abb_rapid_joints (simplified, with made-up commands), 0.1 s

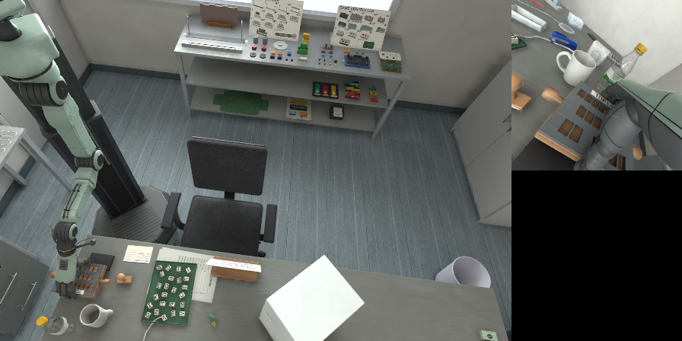R joints 35 -3 97 -4 -56 7, 482 -277 63, 2 -1 -100, 75 -66 2, 115, tips 20 -21 143, 27 132 145, 5 131 149, -16 131 144. Torso joints 747. Base. Camera 1165 103 1500, -43 35 -84, 57 82 5
MoveAbsJ [35.4,-3.1,97.3,-4.2,-56.2,7.0], v10, fine, tool0;
g_MoveTo 115.2;
Set_thumb [19.5,-20.5,143.5];
Set_index [27.4,131.8,145.1];
Set_middle [5.5,130.8,148.6];
Set_ring [-15.9,130.6,144.0];
Set_torso [746.8];
Set_base [0.0,0.0,0.0];

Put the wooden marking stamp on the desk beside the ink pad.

MoveAbsJ [35.3,-3.2,97.9,-4.3,-56.7,7.0], v40, fine, tool0;
Set_thumb [14.5,1.5,147.5];
Set_index [27.3,113.8,150.0];
Set_middle [5.5,116.1,150.4];
Set_ring [-15.1,119.8,146.9];
